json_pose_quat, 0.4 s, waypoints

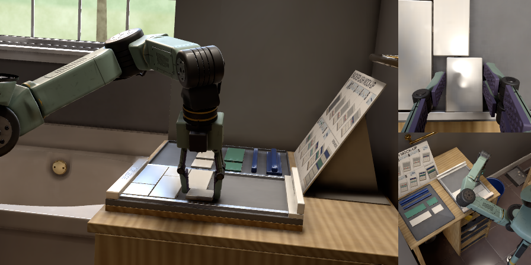R 645 -167 55, 14 27 -95, 94 -34 5, 51. Base. Camera 378 -1171 360, 24 95 -19, 97 -23 7
{"arm": {"position": [0.645, -0.167, 0.055], "rotation": [0.069, -0.808, -0.569, -0.138], "gripper": 0.051}, "base": [0.000, 0.000, 0.000]}

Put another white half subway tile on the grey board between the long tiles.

{"arm": {"position": [0.644, -0.169, 0.051], "rotation": [0.099, -0.800, -0.562, -0.183], "gripper": 0.041}}
